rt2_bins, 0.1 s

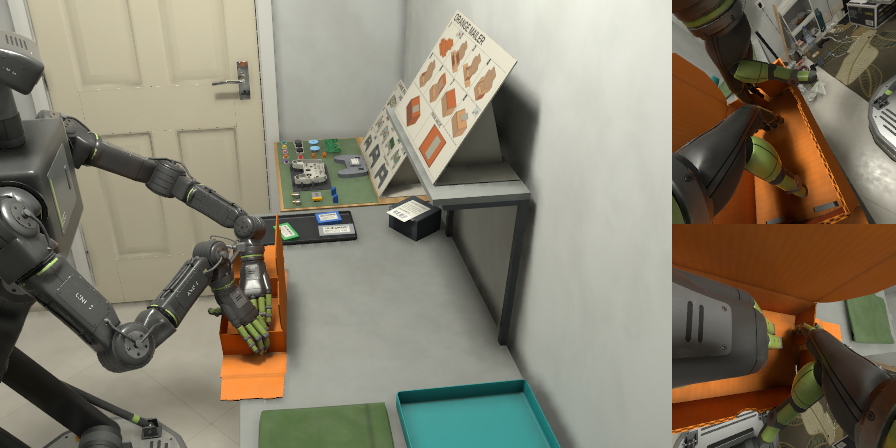R 431 -61 790, -24 16 -96, 75 -59 -29, 96, tips 15 -35 107, 22 129 109, 4 129 110, -13 129 105, -30 124 85. L 467 19 773, 1 -3 -100, 4 100 -3, 96, tips 15 14 122, 21 -103 125, 4 -102 123, -12 -105 122, -28 -103 103. Base. Camera 476 -1337 1850, 13 85 -52, 99 -16 -1

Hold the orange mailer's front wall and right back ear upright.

0 128 128 127 128 128 128 0 128 128 128 128 128 128 128 128 128 128 128 128 128 128 128 128 128 128 128 128 128 0 128 128 128 128 128 128 128 128 128 128 128 128 128 128 128 128 128 128
